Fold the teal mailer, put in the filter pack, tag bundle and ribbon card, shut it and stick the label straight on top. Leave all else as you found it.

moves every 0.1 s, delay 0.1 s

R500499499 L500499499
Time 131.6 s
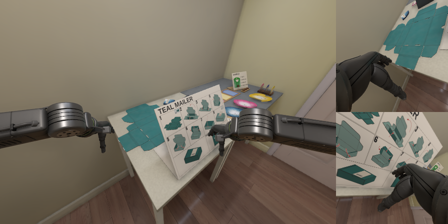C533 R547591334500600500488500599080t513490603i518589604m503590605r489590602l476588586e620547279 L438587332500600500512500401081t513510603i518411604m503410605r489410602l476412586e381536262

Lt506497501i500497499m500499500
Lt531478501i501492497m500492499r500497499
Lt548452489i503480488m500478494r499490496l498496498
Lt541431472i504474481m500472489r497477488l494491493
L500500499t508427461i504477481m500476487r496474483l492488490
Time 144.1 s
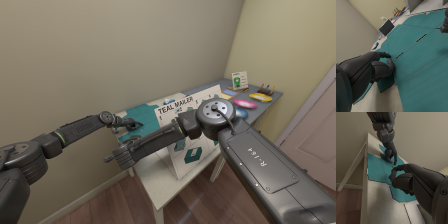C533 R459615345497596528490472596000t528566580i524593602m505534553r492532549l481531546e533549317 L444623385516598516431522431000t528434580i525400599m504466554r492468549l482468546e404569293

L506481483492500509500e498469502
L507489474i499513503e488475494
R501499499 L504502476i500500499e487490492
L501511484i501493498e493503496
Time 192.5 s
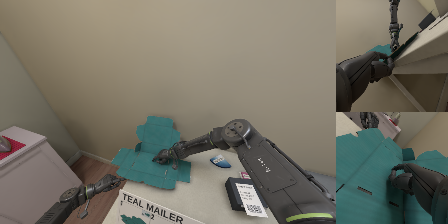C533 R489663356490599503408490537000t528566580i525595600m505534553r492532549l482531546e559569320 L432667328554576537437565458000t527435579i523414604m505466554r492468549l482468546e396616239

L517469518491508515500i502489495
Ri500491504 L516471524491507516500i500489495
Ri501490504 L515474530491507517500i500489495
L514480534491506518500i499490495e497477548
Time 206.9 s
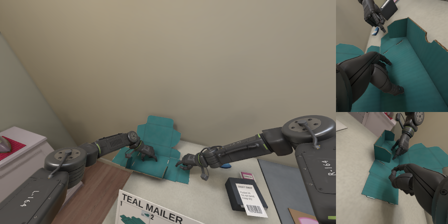C533 R524651341496600502413495550000t528566580i524592602m505534553r492532549l482531546e593555309 L469660358500600500400500500046t513499604i513418605m505463562r492467555l482467550e423583301

Re498497501 Lt501493501i501518501
Li501518501
hold
Lt501495501
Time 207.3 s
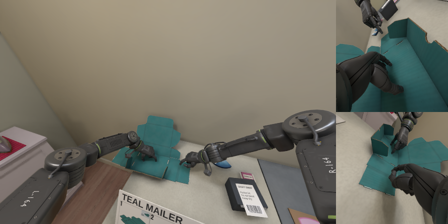C533 R529651343500600500414500551000t528566580i524592602m505534553r492532549l482531546e592552309 L469660358500600500400500501042t512497605i513422606m505463562r492467555l482467550e422583301

R500500503500500499500e498499501 L496509499t501496501
R503499510498501496500e493497504 Lt501497500i501513500
R506498517497502494500e491496505 Lt501497500
R506497521495502493500e487493507 Lt501498500
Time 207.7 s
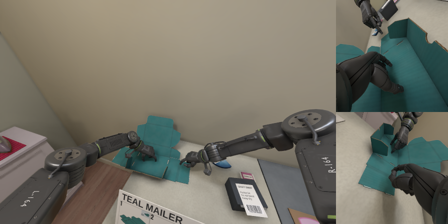C533 R529651344501600499414501551000t528566580i524592602m505534553r492532549l482531546e592552310 L469660359500600500400500501041t513497605i513423606m505463562r492467555l482467550e422583301

R507498527496502493500e492503505
R508499534496502493500e500521502 Lt500499501i500512501
R510502541497501495500e507535499 Lt500499500i500511501
R512505544e504542498
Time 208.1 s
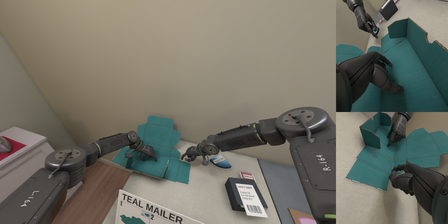C533 R532651353509599495416511553000t528566580i524592602m505534553r492532549l482531546e589553311 L469660359500600500400500501042t513497605i513423605m505463562r492467555l482467550e423583301

R503508539500499501500e497542501 Lt501501500
R489511530502496503500e488535504 Lt501501500i501511501
R477510514504496505500 Lt501502500
R474504500505498505500 Li500509501
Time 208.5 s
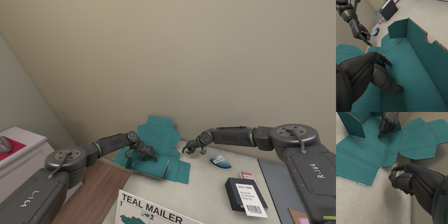C533 R532653367509599493415512551000t528566580i524592602m505534553r492532549l482531546e587568312 L469660359500600500400500501042t513497605i513423606m505463562r492467555l482467550e422583301

R477497485505503506500 Lt500503499
R481491473506508507500e512482495 Li500509500
R481491467506511508500e517490491
R477492467507512511500e523513484 Lt500502500i500508500
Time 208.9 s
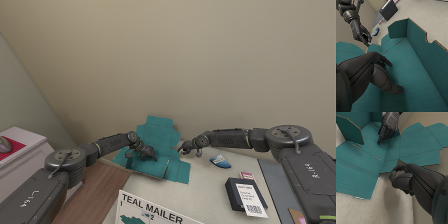C533 R526653364504600499416504554000t528566580i523591602m505534553r492532549l482531546e588566311 L469660358501600500400501501043t513499604i513423606m505463562r492467555l482467550e423583300

R473494475507514511500i501501499 Lt500502500
R467495485507517509500i502502499
R463495497506520506500 Li500507501
R459498508504522503500i502502499
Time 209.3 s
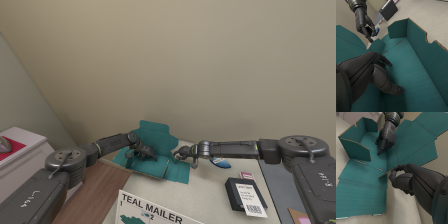C533 R517651354493600506426490566000t528566580i523590602m505534553r492532549l482531546e595574306 L469660358500600500400500501044t513500604i512423605m505463562r492467555l482467550e422583301

R460503516502522501500i502503499 Lt500501500i500506501
R464510521501522500500e459527514
R473513521500520500500e463521512 Lt500501500
R484511514i501503499
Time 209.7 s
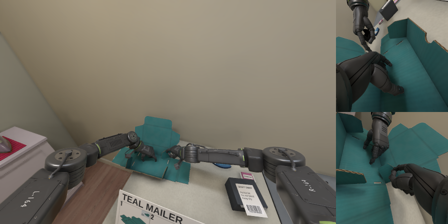C533 R505651358492599511445486583000t528566580i525591602m505534553r492532549l482531546e587586307 L469660359500600500400500501044t513499604i512423605m505463562r492467555l482467550e423583301

Ri500503499 Lt501501500i501506501
R498502502501502500500
Lt501501500i500506501
Ri499501500 Lt502501500
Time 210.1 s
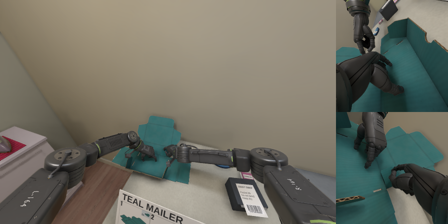C533 R501653361493599512455486588000t528566580i525594601m505534553r492532549l482531546e581589309 L469660359500600500400500500043t513499604i513422605m505463562r492467555l482467550e423583301

R503498497500497499500i499500500
R512492488500489499500
R524488480500482499500 Li500506501
R538489477499477500500i499499500
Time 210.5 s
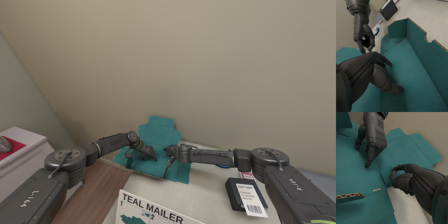C533 R502653360493599513452486587000t528566580i525594601m505534553r492532549l482531546e583588308 L469660359500600500400500501043t513498604i513422606m505463562r492467555l482467550e423583301

R546494478498476499500 Lt502502500
R547499480496476497500e535460488
R543501480495476495500e523454495
R540502480494477493500 Li500505500
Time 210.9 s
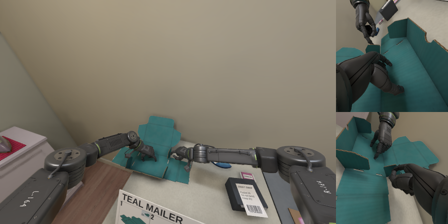C533 R515650353492599509430488571000t528566580i524593601m505534553r492532549l482531546e597579303 L469660359500600500400500501043t513499604i513422606m505463562r492467555l482467550e422583301

R538502479493478492500e505449504
R538503480493479490500i501499501e501457504
R540505482493480489500e508477495
R544510484492482486500e514500487
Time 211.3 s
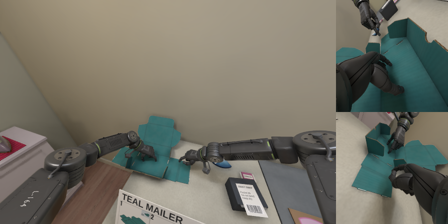C533 R529651346499600502414499550000t528566580i524593602m505534553r492532549l482531546e601563303 L469660359500600500400500501044t514499604i513422605m505463562r492467555l482467550e422583301

R542512486492486486500e517514483
R530509490494492489500 Lt502501500
Li499505501
R503501499499499498500 Li499504501
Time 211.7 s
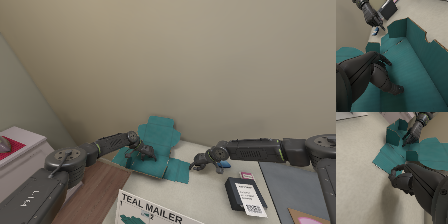C533 R544655341514599495407515534000t528566580i525592602m505534553r492532549l482531546e605564299 L469661359500600500400500501044t514499604i513422605m505463562r492467555l482467550e423583301

hold
hold
hold
Rt499499501i499500500
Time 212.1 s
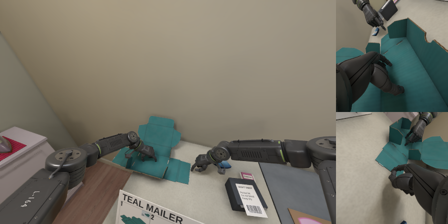C533 R545655341516599494407517533000t528566580i525592602m505534553r492532549l482531546e606565299 L469661359500600500400500501044t514499604i512422606m505463562r492467555l482467550e423583301

Rt499490510i497500500m500500501
Rt495466524i493499501m500501504r500500501l500500501
Rt491443524i492498501m501501505r500501503l501500501 Li500503501
Rt489442514i493497501m501502506r500502505l501501503 Lt502500500
Rt489455501i495498501 Li500503500
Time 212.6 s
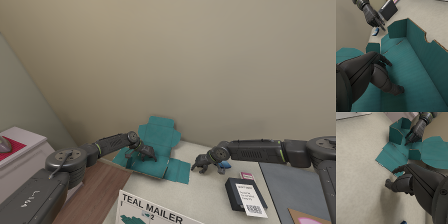C533 R545655341516599494407517533015t524535603i518591603m505534557r492532550l482531546e606565299 L469661359500600500400500501044t514499604i512422606m505463562r492467555l482467550e423583301

Rt493475496m500502504
Rr500500501
Rr500500501l500500501
hold
